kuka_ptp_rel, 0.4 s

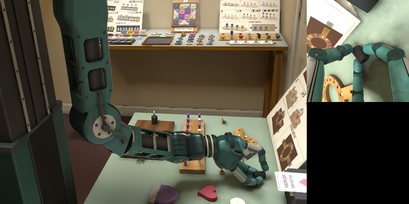R joints -45 -8 70 -129 -40 -44, 438 199 22, 74 19 -65, -62 -17 -76, 24, tips 0 -20 152, 17 10 152, -18 10 152. Torso joints 778. Base. Camera 336 -643 595, -19 90 -40, 98 19 -5

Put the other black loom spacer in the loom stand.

GRIP(21.7)
SET_thumb({thumb_x 0.0, thumb_y -3.6, thumb_z 3.0})
SET_index({index_x 6.8, index_y 3.9, index_z 4.0})
SET_middle({middle_x -3.3, middle_y 1.6, middle_z 3.9})
